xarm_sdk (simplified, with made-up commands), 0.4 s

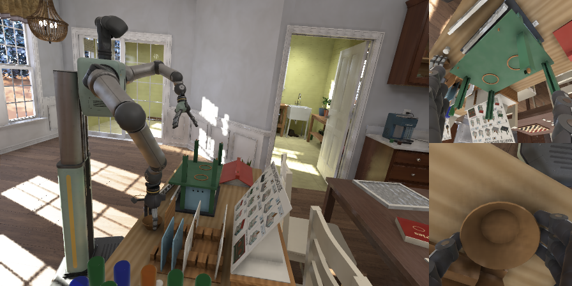R 304 -360 33, 1 0 -100, -18 98 0, 86, tips 0 -53 145, 23 49 147, 0 51 147, -23 49 147. L 496 82 408, 16 -42 -89, 93 36 -1, 126, tips 0 76 145, 23 -74 147, 0 -74 147, -23 -74 147. Base. Camera 295 -1369 709, 25 93 -27, 97 -24 9
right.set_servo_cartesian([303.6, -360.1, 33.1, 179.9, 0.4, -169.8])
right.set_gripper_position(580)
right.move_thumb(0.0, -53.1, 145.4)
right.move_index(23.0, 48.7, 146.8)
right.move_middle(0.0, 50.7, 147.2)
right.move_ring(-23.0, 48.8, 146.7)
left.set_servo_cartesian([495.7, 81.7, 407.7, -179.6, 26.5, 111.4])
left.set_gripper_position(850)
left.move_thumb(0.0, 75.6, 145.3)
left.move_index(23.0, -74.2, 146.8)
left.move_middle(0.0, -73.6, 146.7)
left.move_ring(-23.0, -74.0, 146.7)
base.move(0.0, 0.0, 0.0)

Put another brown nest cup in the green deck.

right.set_gripper_position(442)
right.move_thumb(0.0, -39.6, 144.9)
right.move_index(23.0, 36.3, 146.3)
right.move_middle(0.0, 39.2, 146.6)
right.move_ring(-23.0, 35.5, 146.3)
left.set_servo_cartesian([495.6, 81.6, 407.7, -179.7, 26.5, 111.5])
left.set_gripper_position(849)
left.move_thumb(0.0, 75.5, 145.4)
left.move_index(23.0, -74.2, 146.9)
left.move_middle(0.0, -73.1, 146.8)
left.move_ring(-23.0, -73.3, 146.9)
base.move(0.0, -0.1, 0.0)
